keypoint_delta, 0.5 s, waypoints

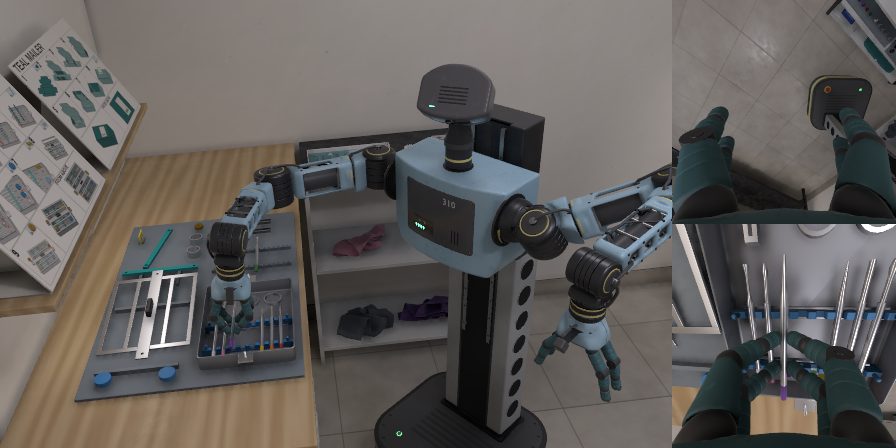R -289 918 1129, -11 99 0, 99 11 8, 3, tips 19 -9 131, 19 10 131, -19 9 131, -19 -10 131. L 384 869 884, 0 100 0, -67 0 74, 112, tips 19 66 131, 19 -66 131, -19 -66 131, -19 66 131. Base. Camera 980, -3 51 86, 100 6 0

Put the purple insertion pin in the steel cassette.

R500501499502501498493500497t500508497i500487495m500487494r500512494 L500500500500499501500500501 B500500500
